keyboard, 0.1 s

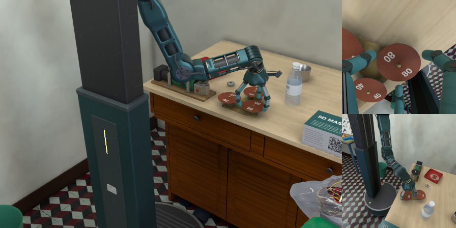R 305 956 1666, 0 100 0, -44 0 -90, 100, tips 0 -58 153, 51 29 153, -50 29 152. Base. Camera 1014, -2 51 86, 100 3 0

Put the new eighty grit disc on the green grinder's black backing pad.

> f1
